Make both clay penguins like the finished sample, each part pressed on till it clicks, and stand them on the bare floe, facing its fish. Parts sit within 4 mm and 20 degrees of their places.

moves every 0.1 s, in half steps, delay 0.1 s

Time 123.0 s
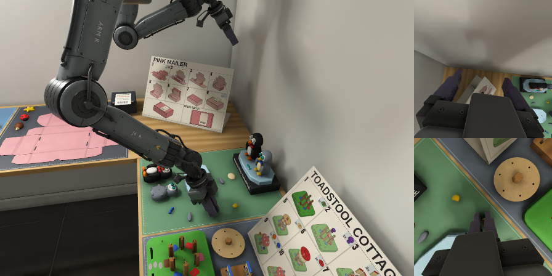C537 R513688391542589484466500406011e435574369 L532592548556583508514500401094e421587530

hold
R502500499502500504500
R504502500508500523500
R504502500517500541500
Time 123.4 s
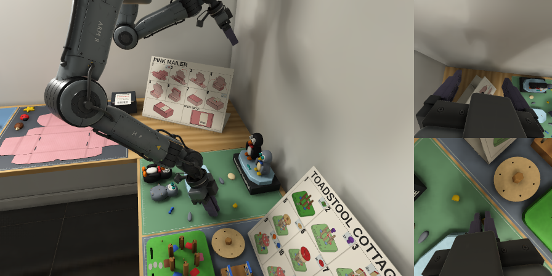C537 R513688391536593487466500406011e436574369 L532592548556583508514500401094e421587530

R507502497519500551500e533524524
R503502496518500553500e543542559
R501502502516500539500
R502502504509500518500
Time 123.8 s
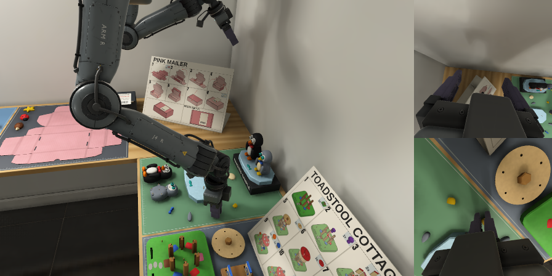C537 R514689390503600499466500406011e444580377 L532592548556583508514500401094e421587531

R504504498
R504506498
R508506498
R510508498500500500511
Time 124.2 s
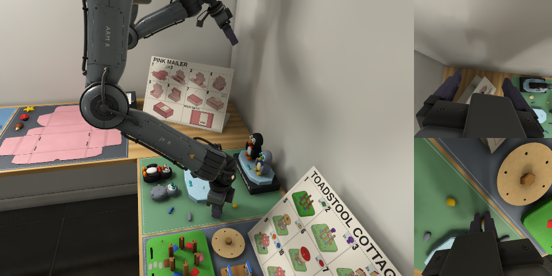C537 R515689390500600500466500406011e446581378 L532592548556583508514500401094e421587530

hold
hold
R502502499
hold
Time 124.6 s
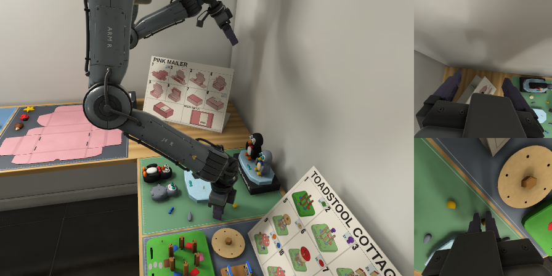C537 R516690390500600500466500406022e447581378 L532592548556583508514500401094e421587530

hold
hold
R495500503
R481498507
R477498508
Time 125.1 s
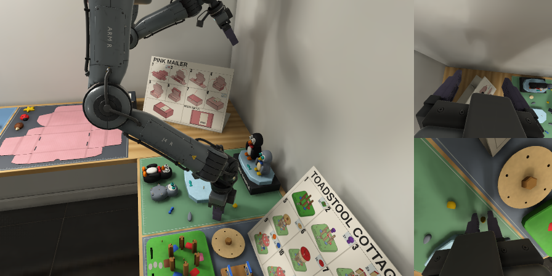C537 R515690390500600500466500406022e445581378 L532592548556583508514500401094e421587530

R484500508
hold
R498500501
hold
